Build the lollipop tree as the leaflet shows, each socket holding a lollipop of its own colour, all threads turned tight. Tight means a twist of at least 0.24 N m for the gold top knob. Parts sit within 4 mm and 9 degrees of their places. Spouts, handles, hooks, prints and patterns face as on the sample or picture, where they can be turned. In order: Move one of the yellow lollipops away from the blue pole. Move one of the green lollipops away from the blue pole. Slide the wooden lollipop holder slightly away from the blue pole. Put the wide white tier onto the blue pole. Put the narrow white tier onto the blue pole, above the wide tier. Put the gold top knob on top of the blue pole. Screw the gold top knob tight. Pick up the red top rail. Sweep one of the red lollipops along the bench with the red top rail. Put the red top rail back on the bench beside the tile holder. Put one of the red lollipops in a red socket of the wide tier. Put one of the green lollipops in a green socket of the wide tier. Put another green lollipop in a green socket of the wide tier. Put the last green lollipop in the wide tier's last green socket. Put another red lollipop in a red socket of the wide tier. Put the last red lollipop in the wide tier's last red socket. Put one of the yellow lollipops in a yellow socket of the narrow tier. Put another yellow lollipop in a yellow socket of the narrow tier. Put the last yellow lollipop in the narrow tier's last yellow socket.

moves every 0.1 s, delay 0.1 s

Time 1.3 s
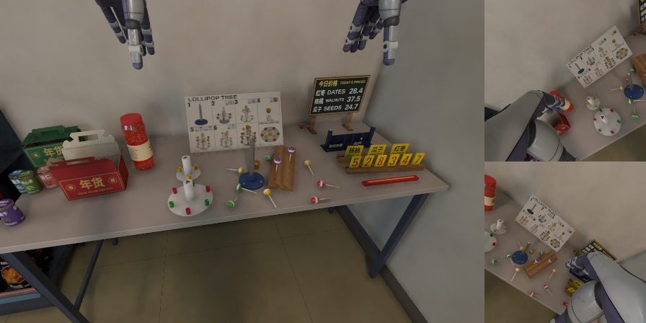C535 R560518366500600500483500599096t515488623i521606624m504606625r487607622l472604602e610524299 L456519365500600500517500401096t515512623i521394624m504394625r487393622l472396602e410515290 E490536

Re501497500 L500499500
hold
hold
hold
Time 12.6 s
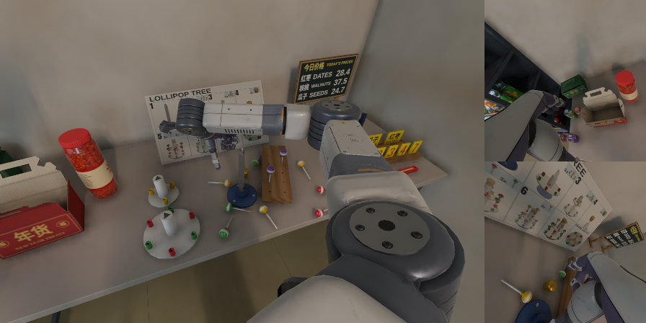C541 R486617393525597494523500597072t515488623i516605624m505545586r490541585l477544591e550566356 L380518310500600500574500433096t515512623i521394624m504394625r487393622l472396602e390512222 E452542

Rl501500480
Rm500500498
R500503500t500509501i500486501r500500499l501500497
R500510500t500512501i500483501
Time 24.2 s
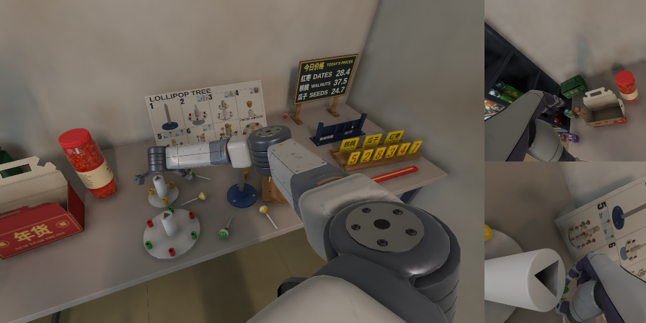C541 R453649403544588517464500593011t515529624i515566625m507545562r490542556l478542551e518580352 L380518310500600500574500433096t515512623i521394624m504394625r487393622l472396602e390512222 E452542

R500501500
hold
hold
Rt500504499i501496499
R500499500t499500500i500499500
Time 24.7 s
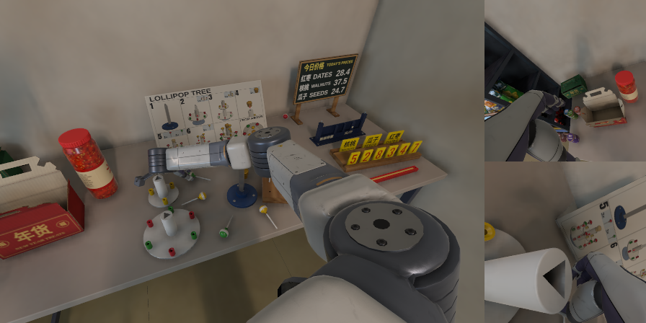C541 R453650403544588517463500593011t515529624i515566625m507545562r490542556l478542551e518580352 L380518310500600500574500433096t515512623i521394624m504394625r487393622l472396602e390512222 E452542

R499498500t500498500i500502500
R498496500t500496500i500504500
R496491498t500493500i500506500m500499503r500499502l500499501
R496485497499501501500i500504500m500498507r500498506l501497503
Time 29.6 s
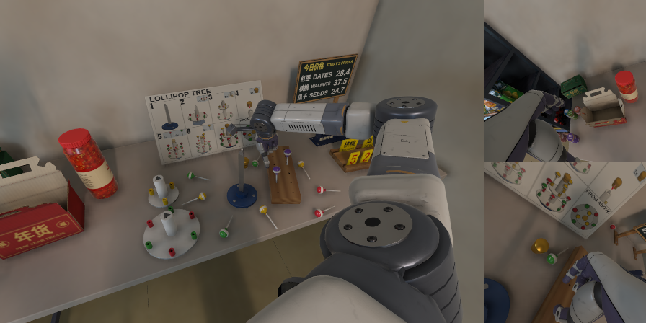C541 R522633405517596477500524597023t512520624i515573625m506544574r490541566l478539560e579559345 L380518310500600500574500433096t515512623i521394624m504394625r487393622l472396602e390512222 E452542

hold
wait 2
Ri501501500
Rt500494502i501508502m499500507
Rt500483502i502518502m498507527
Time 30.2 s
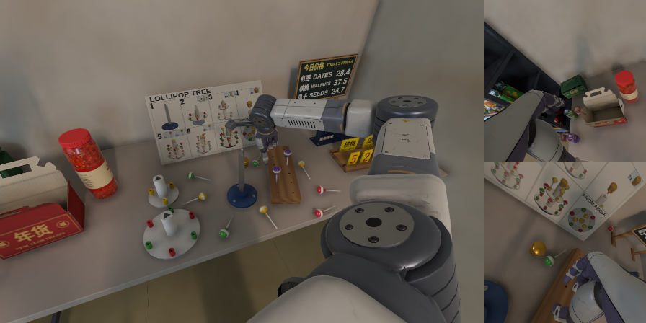C541 R522631406517596476500524597022t514521624i515573625m506544574r490541566l478539560e579558345 L380518310500600500574500433096t515512623i521394624m504394625r487393622l472396602e390512222 E452542

Rt501474500i505523500m498532545
Rt501475497i506520498m499553539
Rt501484497i506515497m501548520
Rt500492498m503529503
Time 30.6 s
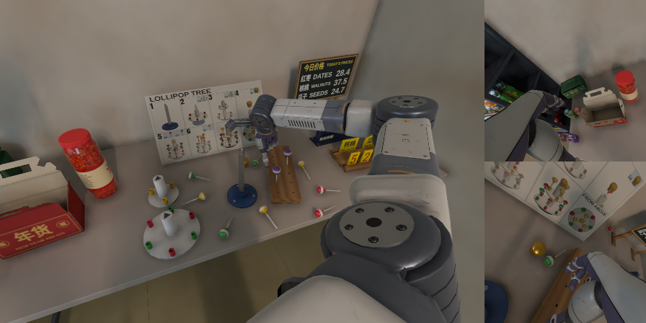C541 R522631406517596476500524597075t515496625i520598626m503574621r490541566l478539560e579558345 L380518310500600500574500433096t515512623i521394624m504394625r487393622l472396602e390512222 E452542

Ri502504499m502514500
Rm501507500
hold
hold
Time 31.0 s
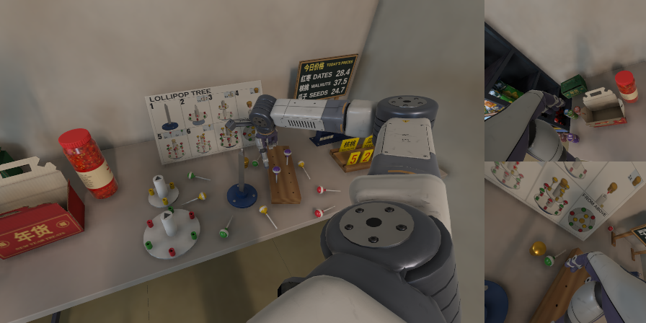C541 R522631406517596476500524597096t515488623i524606624m506605625r490541566l478539560e579558345 L380518310500600500574500433096t515512623i521394624m504394625r487393622l472396602e390512222 E452542

hold
R492494502t500507501i500495501m500496500
R483486504t500517501i500484501m500488500
R472478507500499502500t500516501m500488500
R466474507499498504500t500513500i500488500m500488500
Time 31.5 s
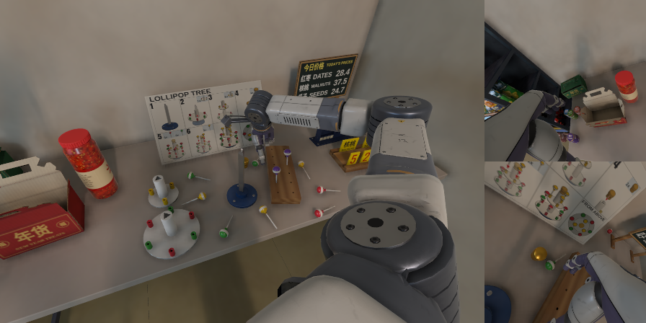C541 R517627407517596476499524597081t515500624i523594626m506597625r490541566l478539560e577559346 L380518310500600500574500433096t515512623i521394624m504394625r487393622l472396602e390512222 E452542

R460473501499495509500t500514500i500488500m500488500
R456476493499492514500t500507500i500488500m500488500
R455482484499490516500t500506500i500495500m500489500
R455487478498490517500t500503500i500497500m500495500e499497501
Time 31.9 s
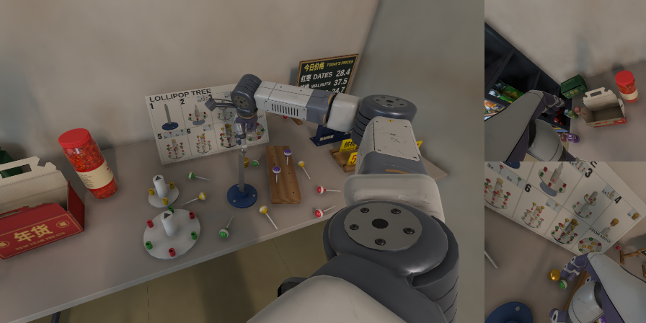C541 R500617406505597476487524596053t515513624i523579625m506582625r490541566l478539560e572560349 L380518310500600500574500433096t515512623i521394624m504394625r487393622l472396602e390512222 E452542

R456493472498490517500t500501500m500500499
R457496470498490518500t500506500i500495500m500498500r500500498l501501498
R459499467498490518500t500501500i500499500m500498500r500499500l501500500
R461500466497491517500t500505500i500497500m500495500r500500499l500500499
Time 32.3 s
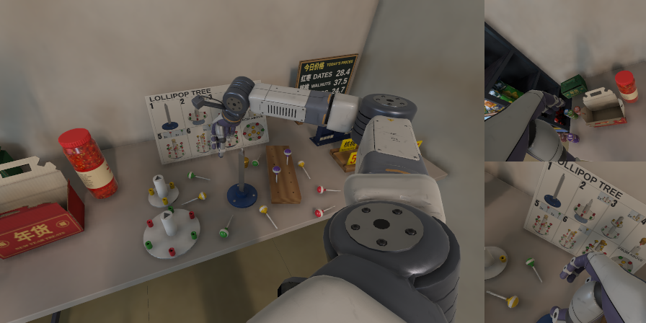C541 R480614395485595473468521592045t515517624i523576625m506578625r490541565l479539559e572560349 L380518310500600500574500433096t515512623i521394624m504394625r487393622l472396602e390512222 E452542

R462501464497491517500t500498500i500502500m500500501r500500501l500500501
R462502463497490518500m500501500r500500501
R465504462497491518500
R469505459497491518500
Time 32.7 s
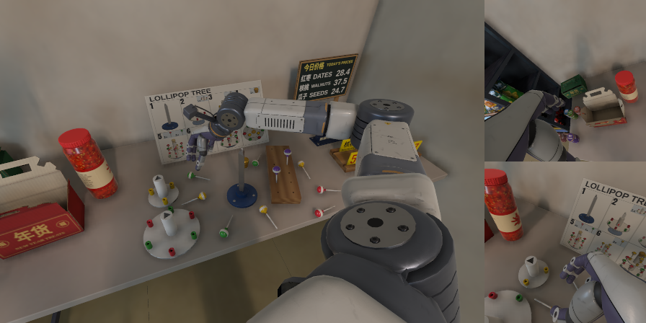C541 R464614380466588467451514586046t515516624i523577625m506577625r490540566l479539559e572562349 L380518310500600500574500433096t515512623i521394624m504394625r487393622l472396602e390512222 E452542

R476507455497491518500
R485509453497492517500
R493514453497493514500
R497518456498495510500
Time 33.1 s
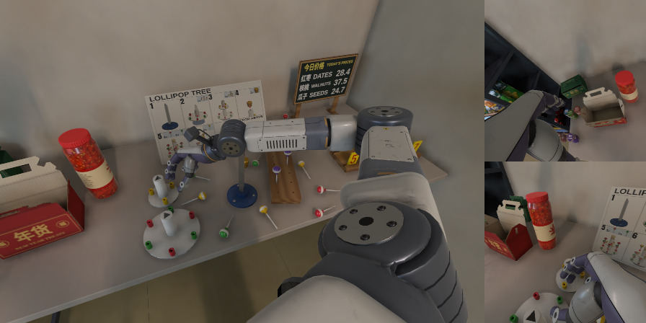C541 R454617360450576458439503579047t515516624i523578625m506578625r490540566l479539560e573565348 L380518310500600500574500433096t515512623i521394624m504394625r487393622l472396602e390512222 E452542

R497522470499497506500
R495523483e495511500
R496515493e494507501
R498506498e497502501
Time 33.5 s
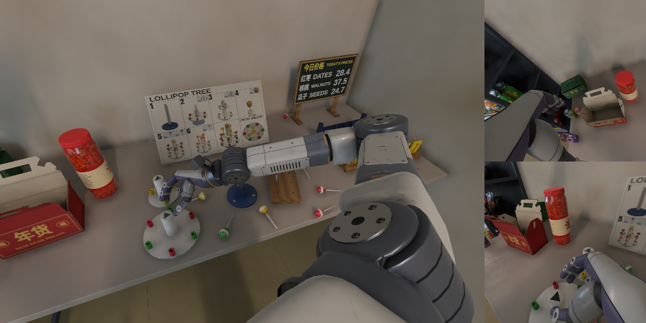C541 R452625349447572455436500576047t515516624i523578625m506578625r490540566l479539560e574569347 L380518310500600500574500433096t515512623i521394624m504394625r487393622l472396602e390512222 E452542

hold
hold
hold
hold
R497508499
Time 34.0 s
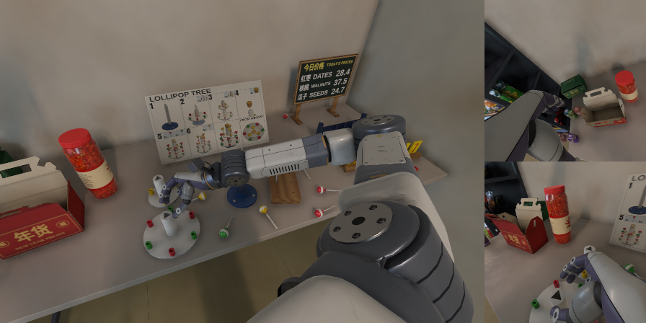C541 R452626349447572455436500577047t515516624i523578625m506578625r490540566l479539560e573570347 L380518310500600500574500433096t515512623i521394624m504394625r487393622l472396602e390512222 E452542

R494516497
R493520495
R495518496
R496514496
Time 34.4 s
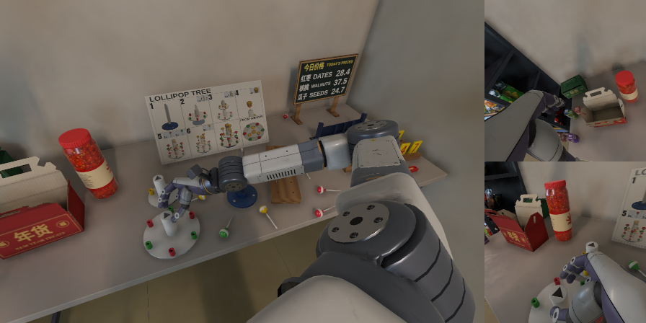C541 R450631348447572455436500577047t515516624i523578625m506578625r490540566l479539560e571574347 L380518310500600500574500433096t515512623i521394624m504394625r487393622l472396602e390512222 E452542

R497510498
R498505498
hold
R500500500
